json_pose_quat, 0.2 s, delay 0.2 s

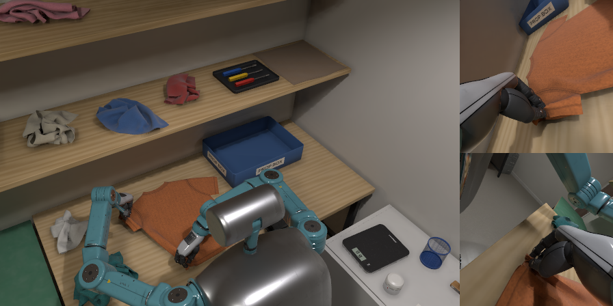R 361 92 23, 0 5 -100, -6 100 5, 0, tips 14 44 122, 21 55 125, 3 53 124. L 663 202 48, -1 6 -100, -63 77 5, 0, tips 14 -37 125, 21 -50 125, 5 -50 126. Base. Camera -441 483 1311, 63 -43 -65, -54 -84 4
{"right": {"position": [0.361, 0.092, 0.023], "rotation": [0.001, -0.028, 0.999, 0.026], "gripper": 0.000, "thumb": [0.014, 0.044, 0.122], "index": [0.021, 0.055, 0.125], "middle": [0.003, 0.053, 0.124]}, "left": {"position": [0.663, 0.202, 0.048], "rotation": [0.008, -0.337, 0.941, 0.030], "gripper": 0.000, "thumb": [0.014, -0.037, 0.125], "index": [0.021, -0.050, 0.125], "middle": [0.005, -0.050, 0.126]}, "base": [0.000, 0.000, 0.000]}

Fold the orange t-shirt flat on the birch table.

{"right": {"position": [0.362, 0.087, 0.032], "rotation": [-0.002, -0.028, 0.998, 0.051], "thumb": [0.019, 0.069, 0.108], "index": [0.019, 0.034, 0.115], "middle": [0.005, 0.044, 0.120]}, "left": {"position": [0.666, 0.176, 0.074], "rotation": [0.011, -0.336, 0.940, 0.054], "thumb": [0.020, -0.075, 0.106], "index": [0.018, -0.026, 0.113], "middle": [0.005, -0.037, 0.118]}}
